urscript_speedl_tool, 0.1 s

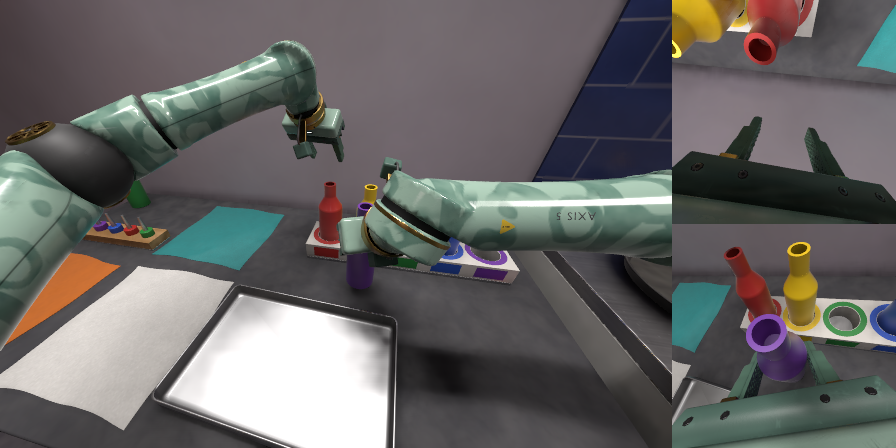R 49 259 321, -12 71 70, 99 0 17, 55. L -23 164 535, 22 77 60, -93 -1 36, 60. Base. Camera 1237, 0 57 82, 100 0 0

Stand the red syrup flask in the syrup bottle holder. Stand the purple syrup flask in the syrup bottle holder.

speedl(in_tool([0.018, 0.132, -0.054, -0.11, 0.00, 0.11]), a=5) # right
rq_move(151) # right
speedl(in_tool([0.000, 0.000, 0.000, 0.00, 0.00, 0.00]), a=5) # left
rq_move(115) # left
set_base([0.000, 0.000, 0.00])
